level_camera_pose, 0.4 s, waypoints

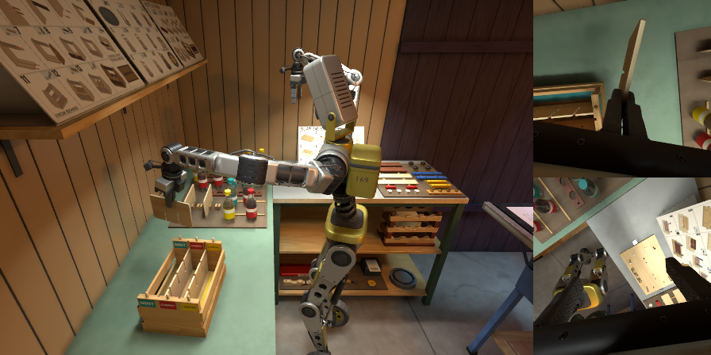R 151 317 1520, 0 100 0, 32 0 95, 110. L -351 561 903, -22 97 10, 39 0 92, 4. Base. Camera 826, 0 45 89, 100 0 0
R538579630500600500532500595110 L412640476478597510539500592004 B500500500

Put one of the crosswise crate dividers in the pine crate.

R537579630500600500532500595110 L412640475478597510539500592000 B500500610
